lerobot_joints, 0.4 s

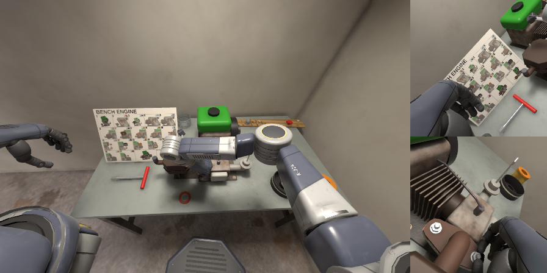R joints -14 79 -98 70 70 -107 164, 424 53 108, 4 12 -99, 20 -97 -10, 2, tips 17 34 106, 19 58 107, 6 43 69, -10 40 61, -21 39 55. L joints 97 68 -33 110 90 -113 -7, 297 437 362, 0 -1 -100, -99 17 0, 35, tips 15 -22 124, 21 -72 126, 4 -72 125, -13 -73 121, -28 -74 110. Torso joints 557. Base. Head 5 47. Camera 112 9 678, 68 5 -73, 8 -100 0
{"right_j1.pos": -13.6, "right_j2.pos": 78.7, "right_j3.pos": -98.1, "right_j4.pos": 69.9, "right_j5.pos": 70.1, "right_j6.pos": -107.5, "right_j7.pos": 164.4, "right_grip.pos": 2, "right_thumb_x.pos": 17.1, "right_thumb_y.pos": 33.9, "right_thumb_z.pos": 105.9, "right_index_x.pos": 18.9, "right_index_y.pos": 58.5, "right_index_z.pos": 107.2, "right_middle_x.pos": 6.2, "right_middle_y.pos": 43.4, "right_middle_z.pos": 68.9, "right_ring_x.pos": -9.6, "right_ring_y.pos": 40.1, "right_ring_z.pos": 61.2, "right_little_x.pos": -21.2, "right_little_y.pos": 39.3, "right_little_z.pos": 54.9, "left_j1.pos": 97.2, "left_j2.pos": 67.9, "left_j3.pos": -32.5, "left_j4.pos": 110.3, "left_j5.pos": 90.2, "left_j6.pos": -113.2, "left_j7.pos": -7.5, "left_grip.pos": 37, "left_thumb_x.pos": 14.7, "left_thumb_y.pos": -21.8, "left_thumb_z.pos": 124.1, "left_index_x.pos": 21.1, "left_index_y.pos": -72.2, "left_index_z.pos": 125.6, "left_middle_x.pos": 4.3, "left_middle_y.pos": -71.9, "left_middle_z.pos": 125.2, "left_ring_x.pos": -12.7, "left_ring_y.pos": -72.9, "left_ring_z.pos": 121.4, "left_little_x.pos": -27.9, "left_little_y.pos": -74.4, "left_little_z.pos": 109.7, "t1.pos": 557.2, "forward.pos": 0.0, "left.pos": 0.0, "turn_left.pos": 0.0, "pan.pos": 4.6, "tilt.pos": 47.0}

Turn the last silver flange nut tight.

{"right_j1.pos": -13.3, "right_j2.pos": 78.5, "right_j3.pos": -97.7, "right_j4.pos": 69.9, "right_j5.pos": 70.2, "right_j6.pos": -107.5, "right_j7.pos": 165.1, "right_grip.pos": 7, "right_thumb_x.pos": 17.2, "right_thumb_y.pos": 31.0, "right_thumb_z.pos": 106.0, "right_index_x.pos": 17.9, "right_index_y.pos": 62.2, "right_index_z.pos": 107.3, "right_middle_x.pos": 6.2, "right_middle_y.pos": 43.5, "right_middle_z.pos": 71.6, "right_ring_x.pos": -9.6, "right_ring_y.pos": 40.2, "right_ring_z.pos": 63.6, "right_little_x.pos": -21.4, "right_little_y.pos": 39.4, "right_little_z.pos": 57.6, "left_j1.pos": 97.2, "left_j2.pos": 68.0, "left_j3.pos": -32.5, "left_j4.pos": 110.3, "left_j5.pos": 90.3, "left_j6.pos": -113.2, "left_j7.pos": -7.4, "left_grip.pos": 37, "left_thumb_x.pos": 15.0, "left_thumb_y.pos": -21.4, "left_thumb_z.pos": 124.9, "left_index_x.pos": 21.0, "left_index_y.pos": -72.1, "left_index_z.pos": 125.7, "left_middle_x.pos": 4.3, "left_middle_y.pos": -71.5, "left_middle_z.pos": 125.4, "left_ring_x.pos": -12.7, "left_ring_y.pos": -73.0, "left_ring_z.pos": 121.3, "left_little_x.pos": -28.5, "left_little_y.pos": -73.7, "left_little_z.pos": 109.5, "t1.pos": 557.0, "forward.pos": 0.1, "left.pos": 0.0, "turn_left.pos": 0.0, "pan.pos": 4.6, "tilt.pos": 47.0}
